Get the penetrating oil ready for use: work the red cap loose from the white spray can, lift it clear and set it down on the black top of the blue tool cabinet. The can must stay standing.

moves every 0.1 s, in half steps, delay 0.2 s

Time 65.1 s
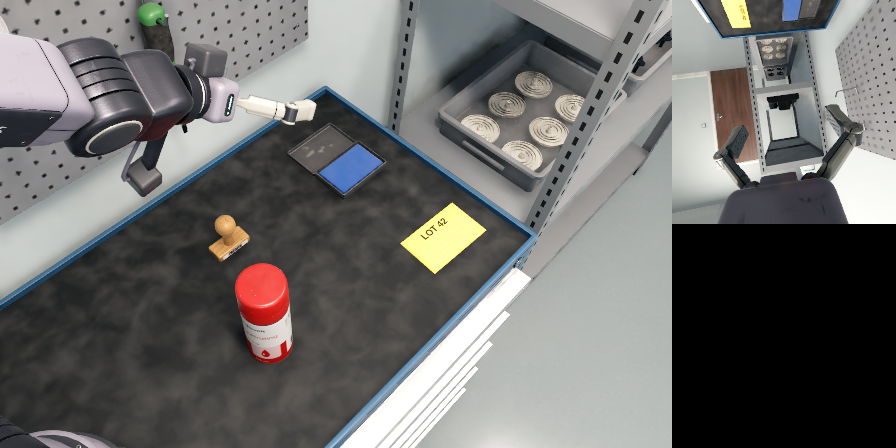C555 R486597356548557567416506554092

hold
R499508502496496494500
R498518506488490487500
R497530509478484479500
R496540511471480473500
R495548509465476468500
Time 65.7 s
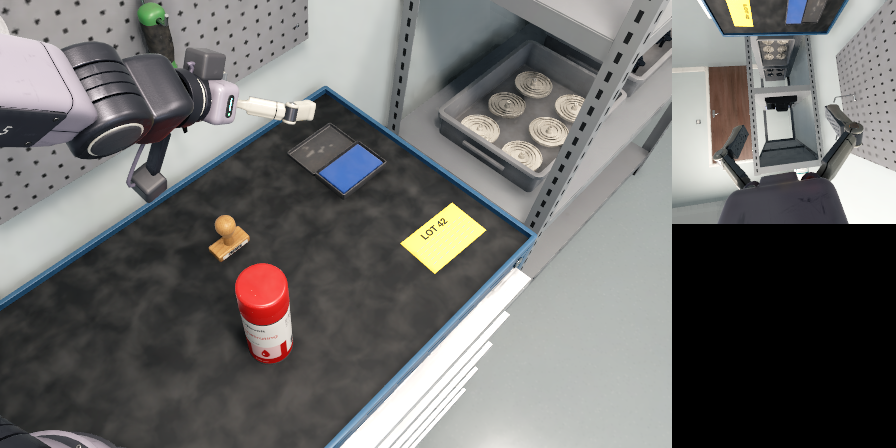C555 R485600357548558566414515549092

R494554506459472466500
R492558504453468464500
R492564499448466460500
R491566495445464459500
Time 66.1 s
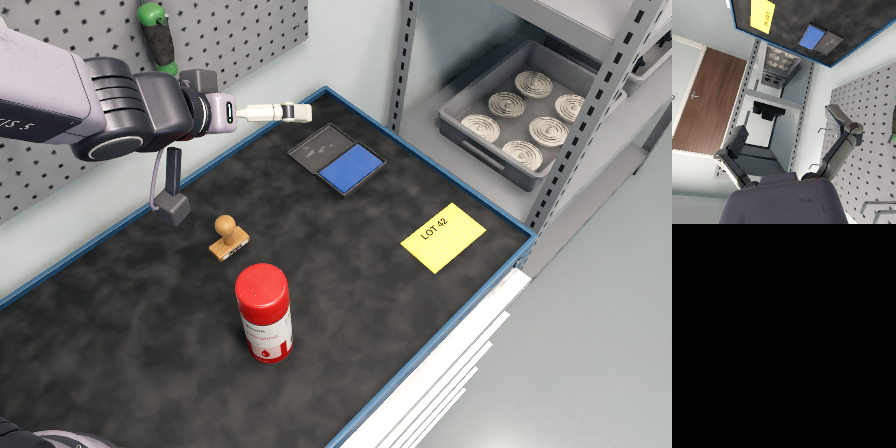C555 R484610358550563559414545525092

R491568488438460459500
R490568481433458461500
R490568475431458463500
R489564471430456464500
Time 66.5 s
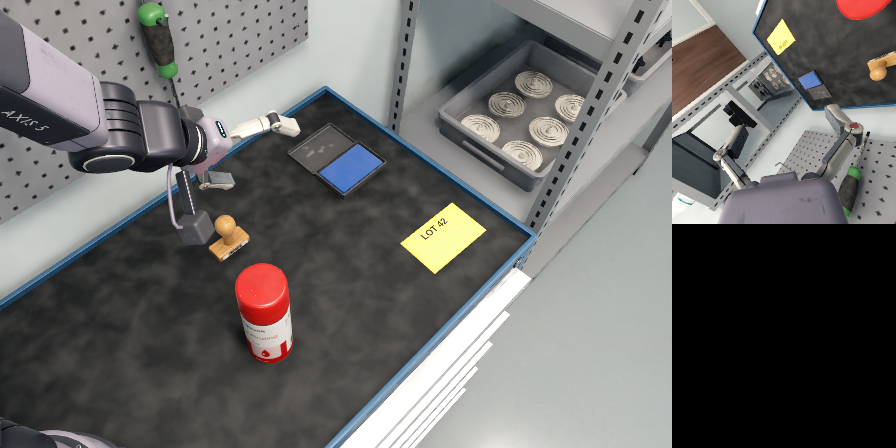C555 R482624357556570545431569478092

R489560466427456468500
R487552464427458472500
R489546460428460475500
R491540461433462480500
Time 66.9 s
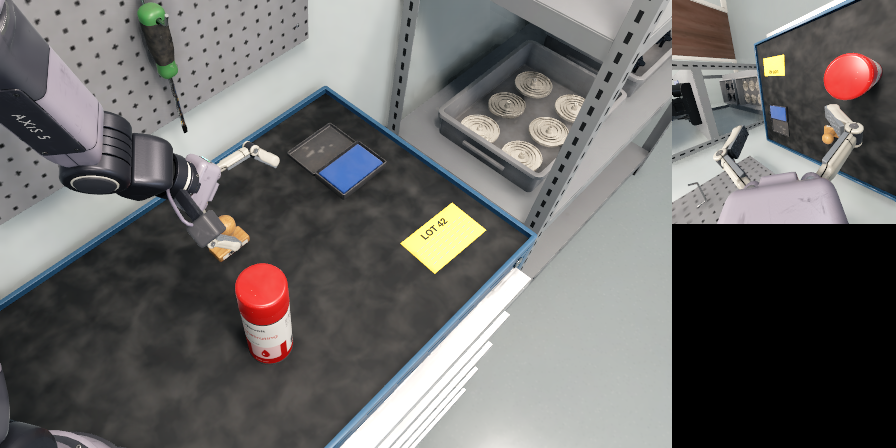C555 R480637350562574526463557427092

R490534462438466484500
R491528467445472487500
R494520470453476490500
R497512480469484493500
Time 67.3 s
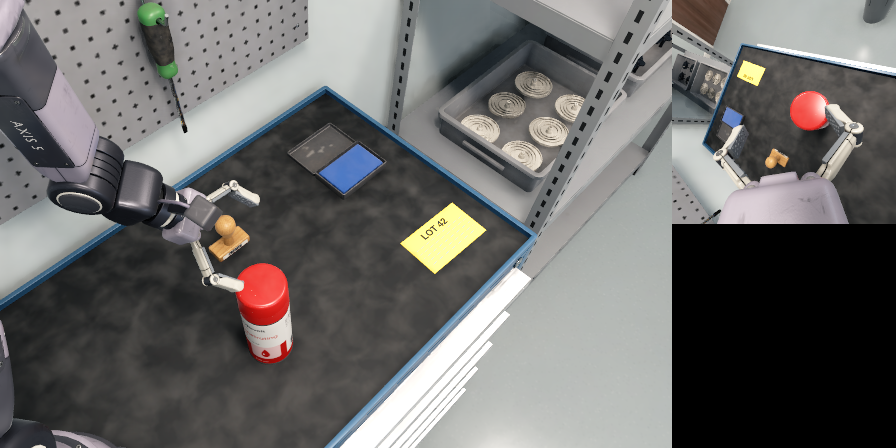C555 R478645342568573508491519402092

R499506491486494497500
hold
hold
R500502500
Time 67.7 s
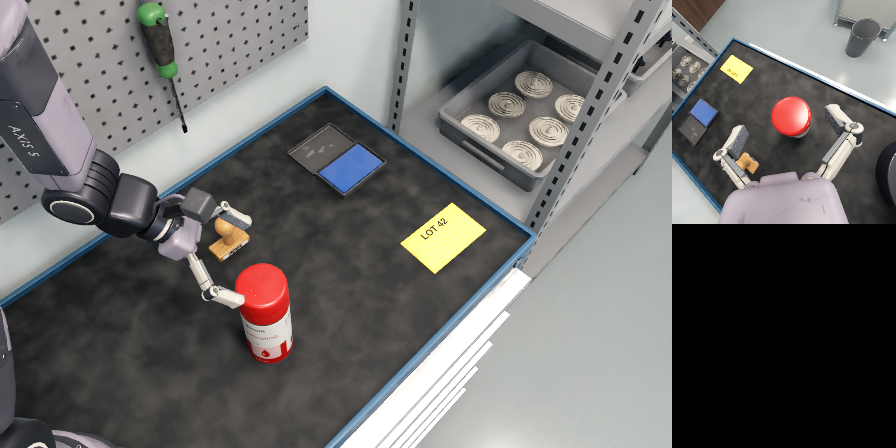C555 R477647338571571501501500400092

R505514498
R513530494
R515544493
R515554495
R514556496
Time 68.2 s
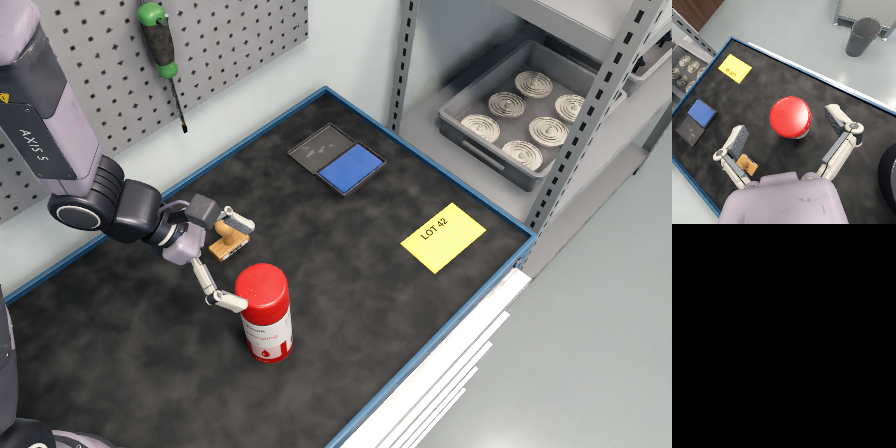C555 R478650338571571501501500400092

R513552498
R509540499
R504528499
R503514499
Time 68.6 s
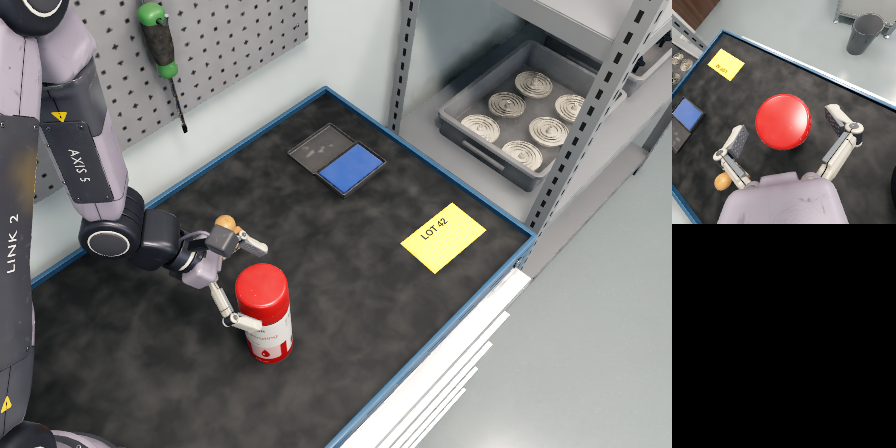C555 R481661337571571501501500400092

hold
R500500500
R500500500500500500460
R500500500500500500460
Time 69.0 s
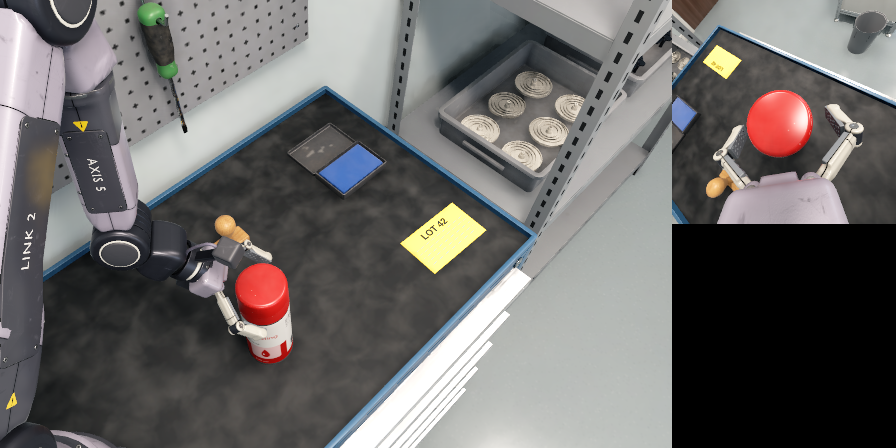C555 R482665337571571501501500400092

R500500500500500500460
R500500500500500500460
R500500500500500500460
R500500500500500500460
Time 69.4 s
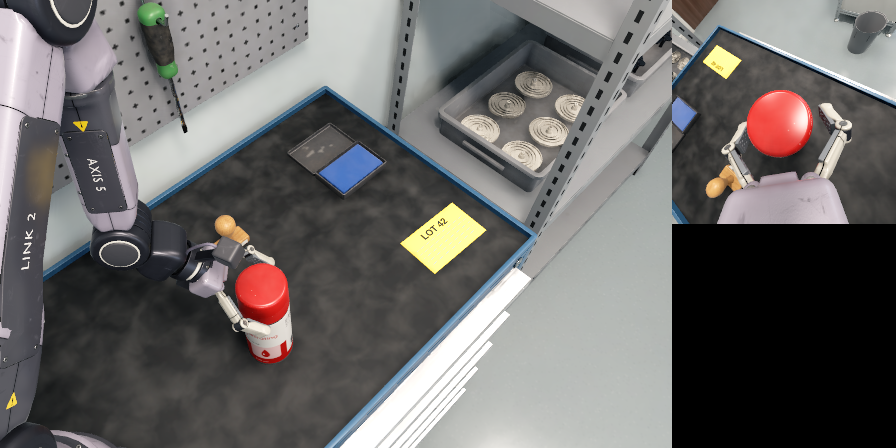C555 R482665337571571501501500400077

R500500500499500502460
R500500500500500500490
R500500500500500500490
R500500500500500500490
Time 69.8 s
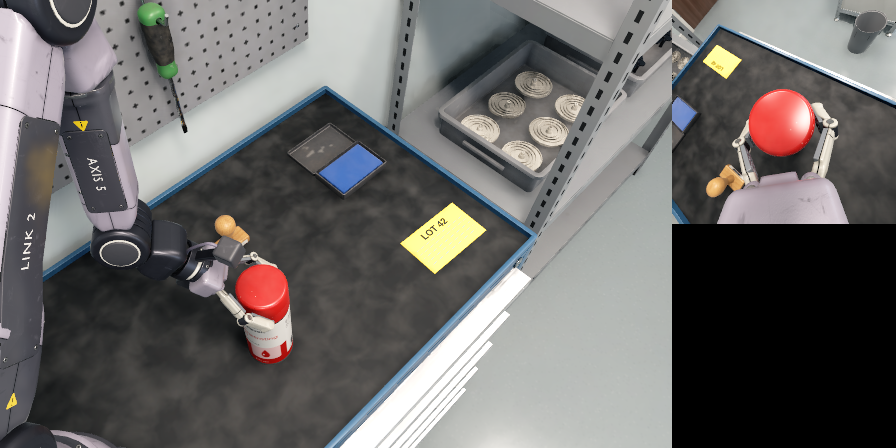C555 R482665337570571501501500400065

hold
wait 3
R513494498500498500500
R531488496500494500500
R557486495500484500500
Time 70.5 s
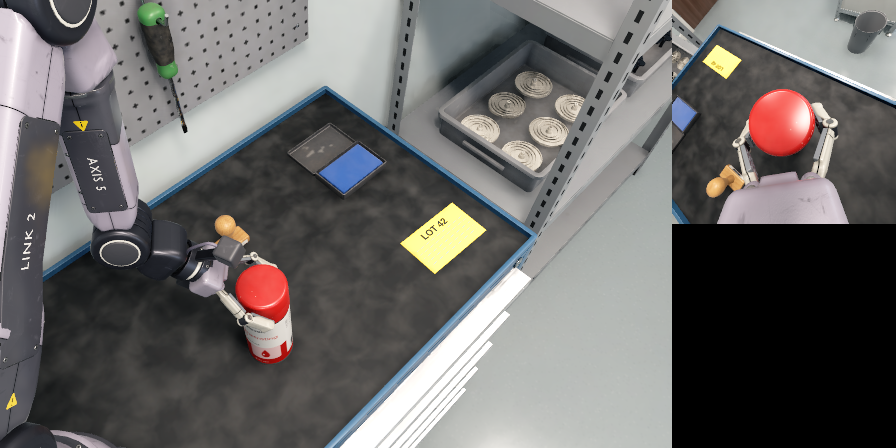C555 R482665337570571501501500400064

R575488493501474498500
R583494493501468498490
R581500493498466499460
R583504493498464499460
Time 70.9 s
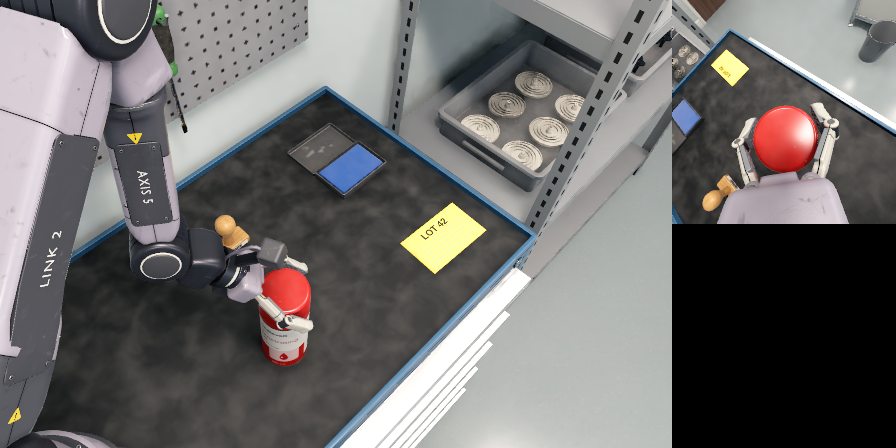C555 R495663336570571510514501401066

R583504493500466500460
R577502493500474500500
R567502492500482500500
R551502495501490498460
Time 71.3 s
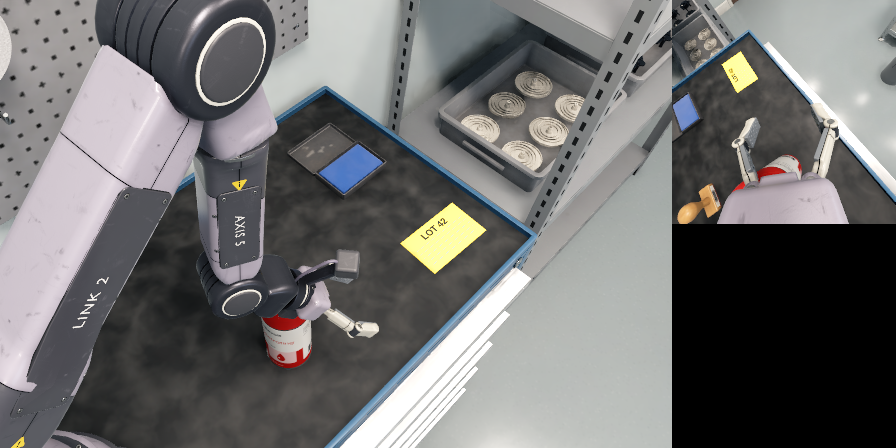C555 R512663334565571526538500407065

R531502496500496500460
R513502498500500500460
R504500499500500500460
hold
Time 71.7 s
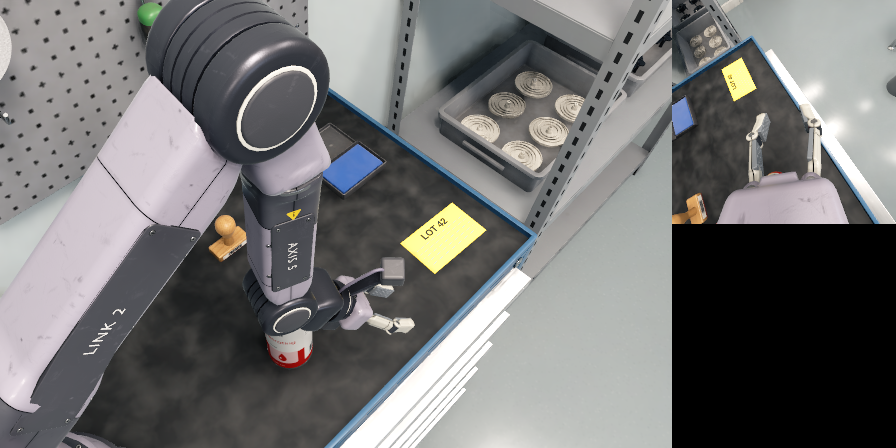C555 R521664333563571531543500410036

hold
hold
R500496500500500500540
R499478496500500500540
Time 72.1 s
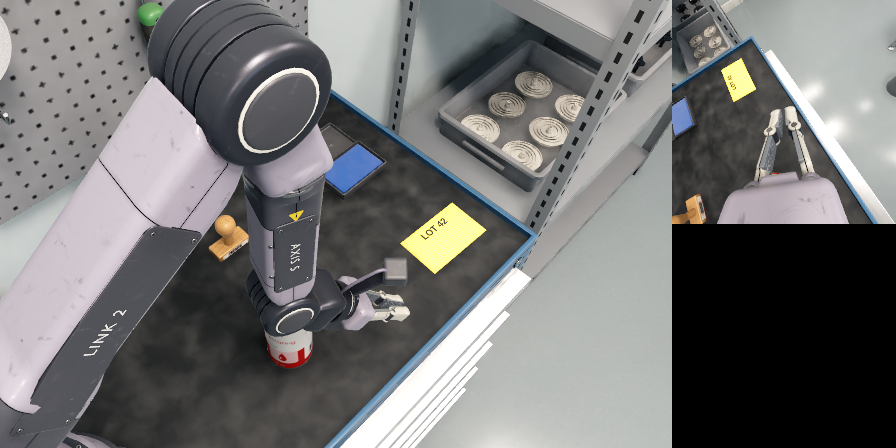C555 R521664333563571531544500410000

R494454494500500500540
R479436495500504500540
R460432499500510500540
R440446506500520500540
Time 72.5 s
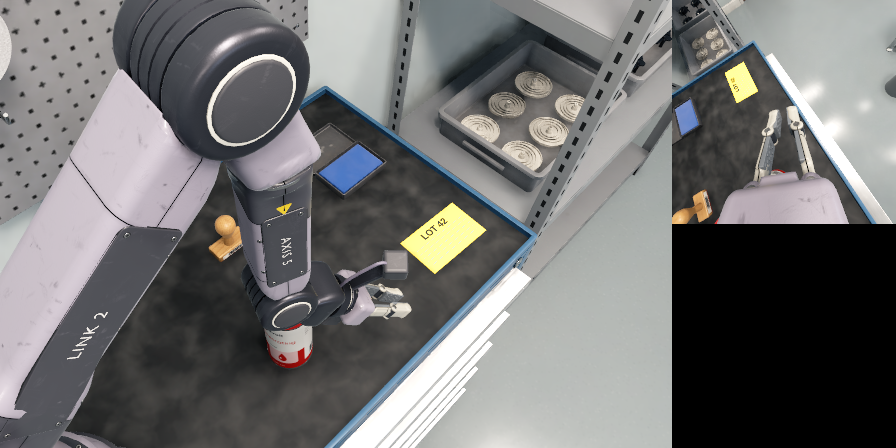C555 R521657332563571530543500410013

R426464510499530502540
R422482510499534502540
R423492509501536503540
R420498505501536503540
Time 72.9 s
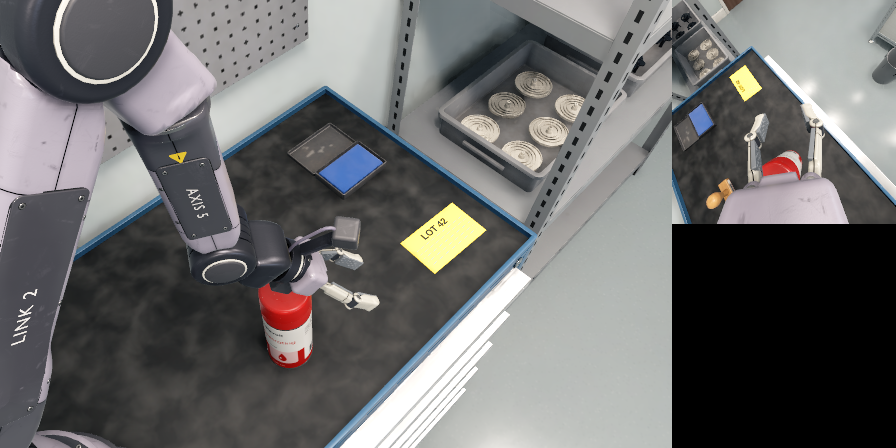C555 R508647334567572520528500404048

R420500505499532502500
R428502504499524502500
R446504502499514502500
R470504500
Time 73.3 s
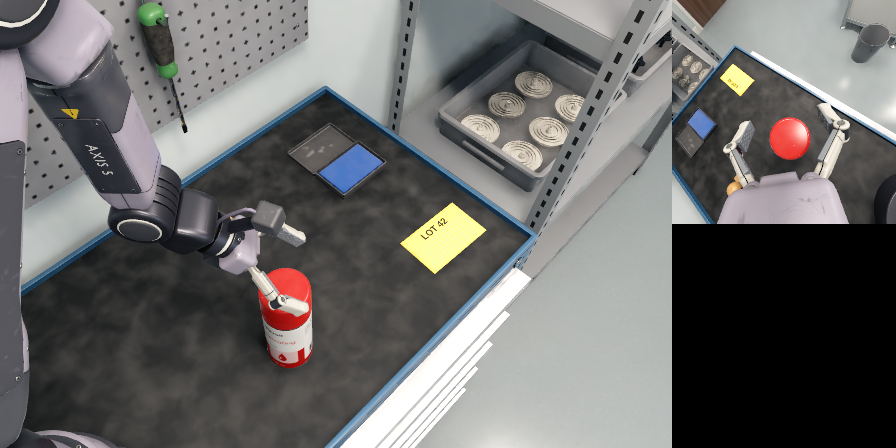C555 R493646335569572505507500400079

hold
R500500500
hold
R502502501
R504516501
R506532502
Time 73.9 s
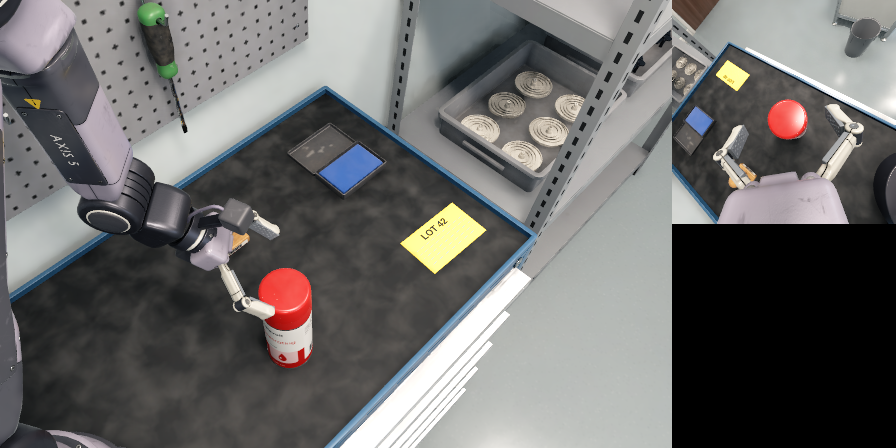C555 R486647335569572500501500400092

R508546503
R510554501
R510556501
R510550501
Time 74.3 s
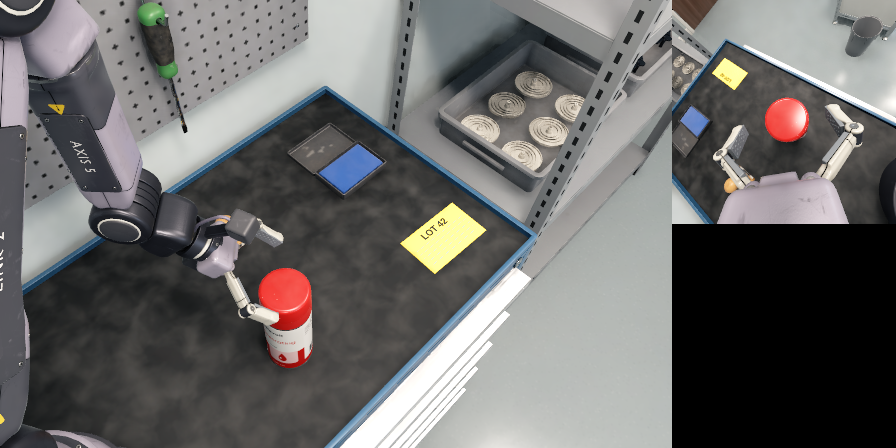C555 R487653336569572500501500400092

R506540500
R504528499
R503514499
hold
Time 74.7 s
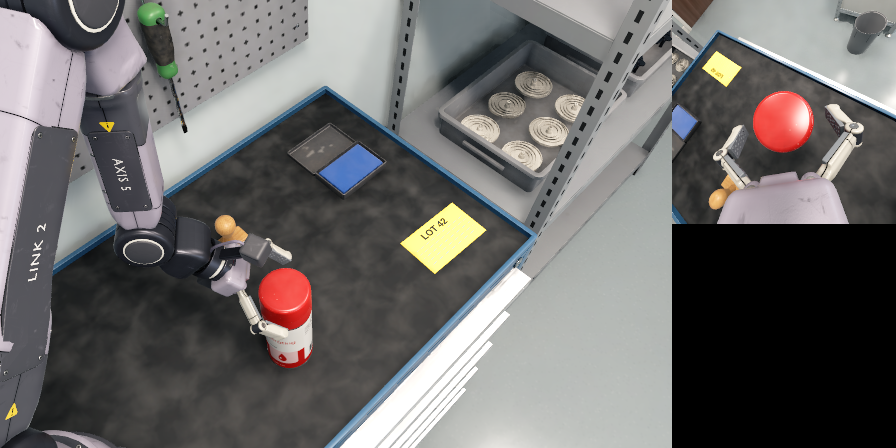C555 R489663336569572500501500400092

R500500500
R500500500500500500460
R500500500500500500460
R500500500500500500460
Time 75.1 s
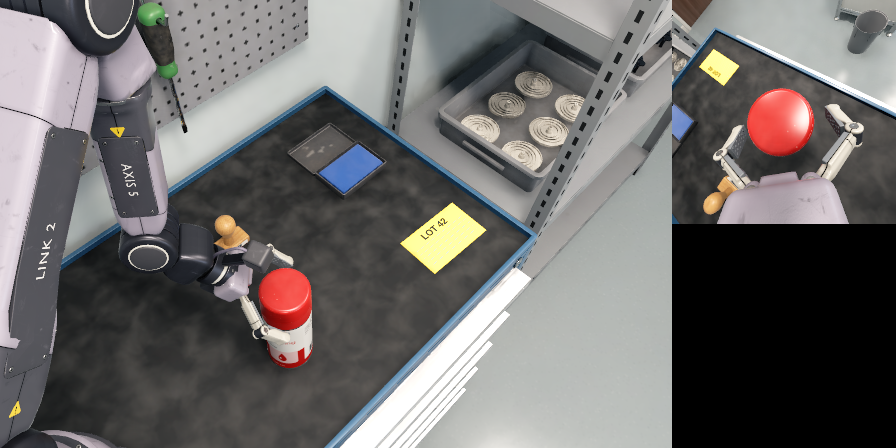C555 R489665336569572501501500400092

R500500500500500500460
R500500500500500500460
R500500500500500500460
R500500500500500500460
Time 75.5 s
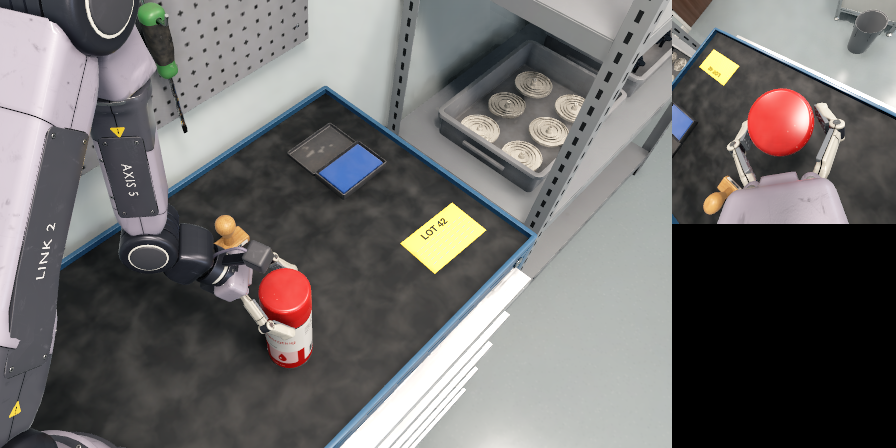C555 R489665336569572501501500400069

R500500500500500500490
R500500500500500500490
R500500500500500500490
hold
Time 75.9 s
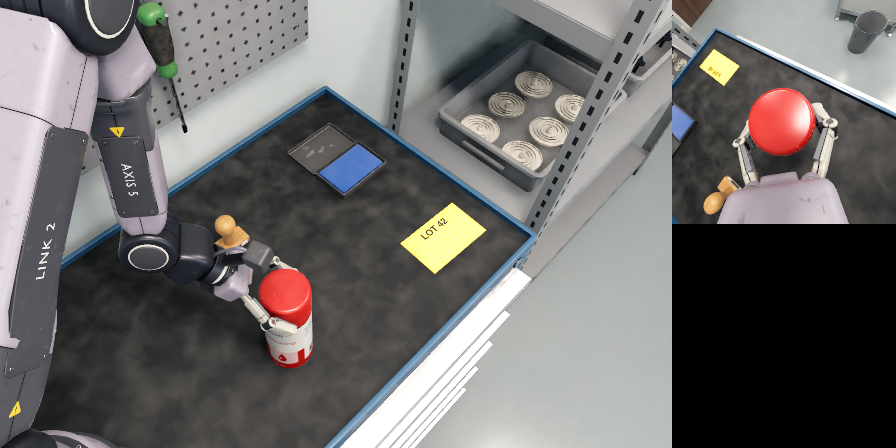C555 R489665336569572501501500400064

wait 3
R513494500500498500500
R526488499500494500500
R546486497501484498500
R560488494501474498500
R564494493500470500500
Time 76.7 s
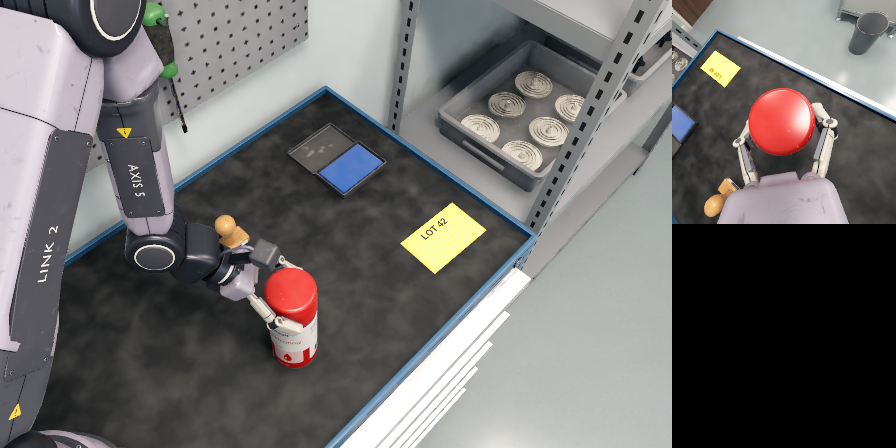C555 R491664336569573502503500400064

R561498494500468500500
R561500494500466500500
R561500494499468497500
R561500496499474497500
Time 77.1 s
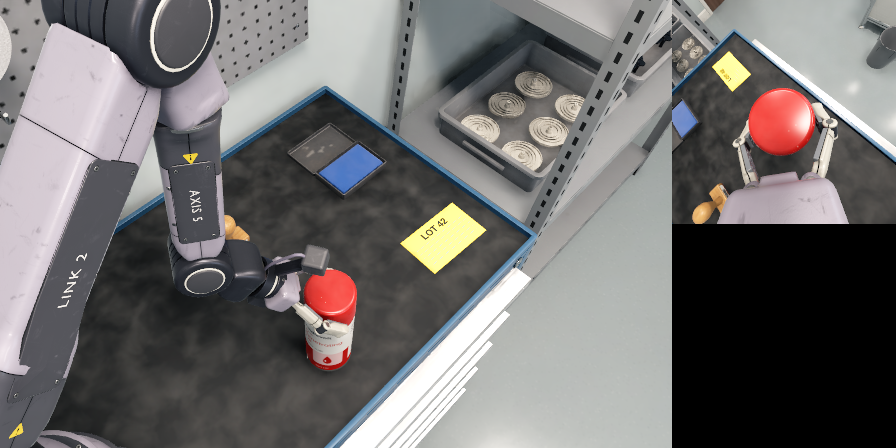C555 R504663335567572516523500403064

R554502496500480500500
R543502494
R529500496500496500500
R513500498
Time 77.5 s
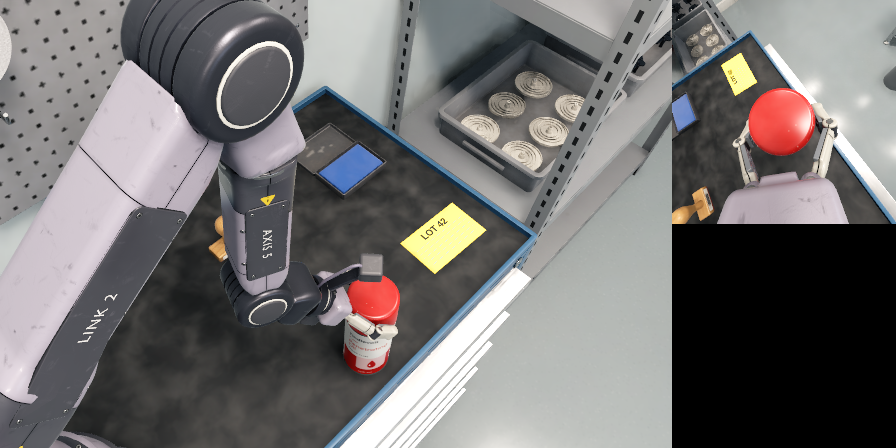C555 R517664334563572529542500409064

R504498499
R500498500
hold
hold
R500498500498500499500
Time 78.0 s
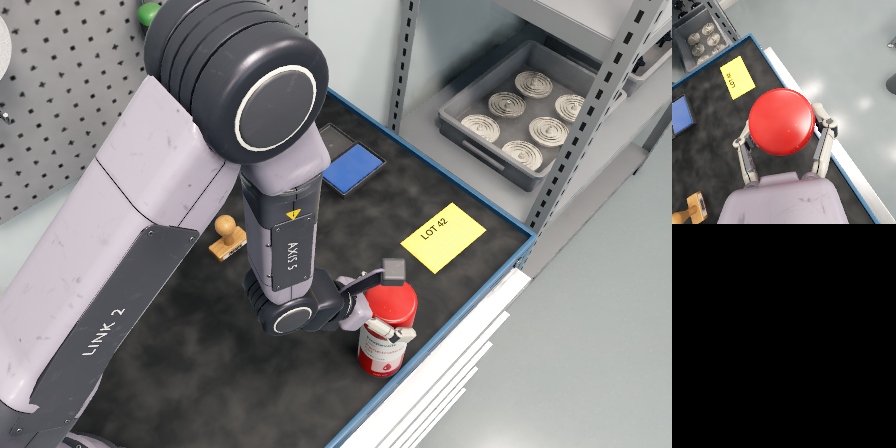C555 R521664333562572530543500410064

R500498500497500497500
hold
R500498500497500497500
R500498500495500496500
R498500499495500496500
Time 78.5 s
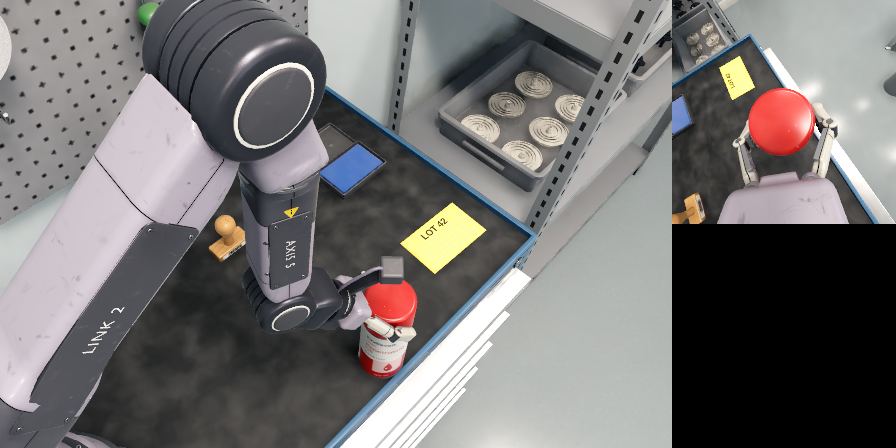C555 R520664333563572529543499410064

R498500499497500497500
R497500501497500497500
R499500502497500497500
R500500500497500497500
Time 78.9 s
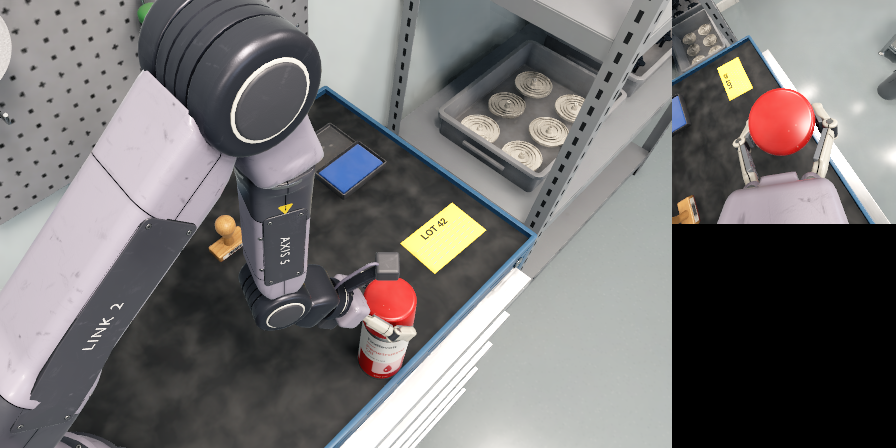C555 R520663333565571527543495410064

R500500500497500497500
hold
hold
R499480502
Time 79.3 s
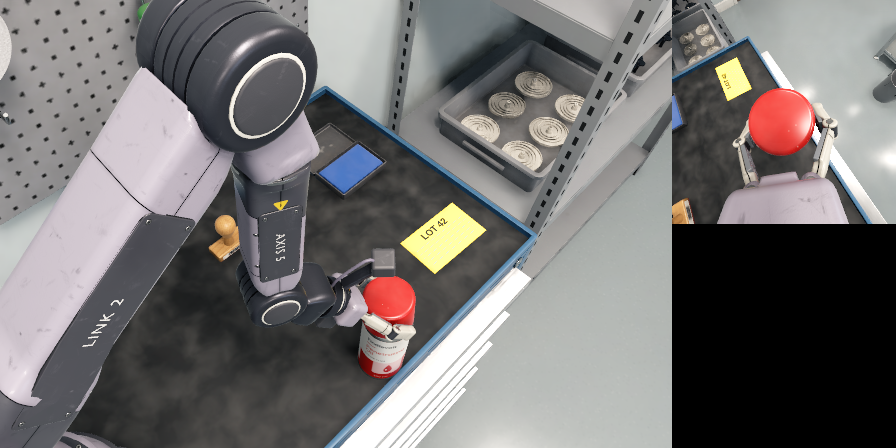C555 R520664333567570526543492410064

R500460506503500503500
R502448520508500507500
R504450537509500510500
R504468565507496509500
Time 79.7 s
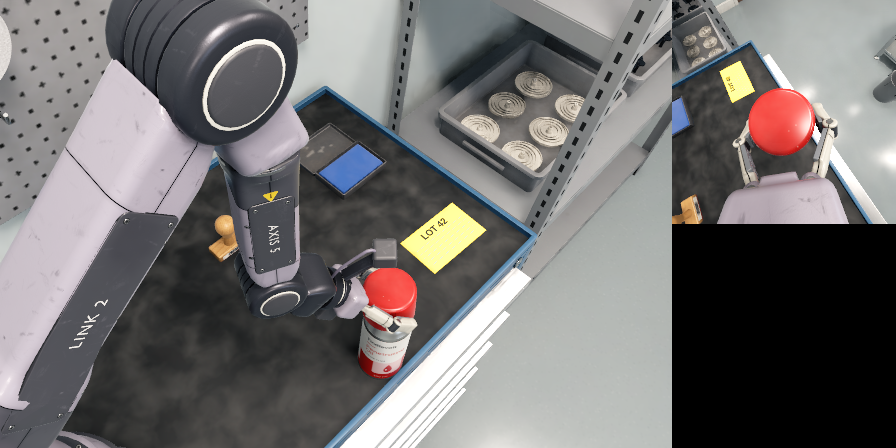C555 R520658334566571526543493410064

R505490587504492506500
R508514596502488501500
R508536592500488500500
R505564570500488500500
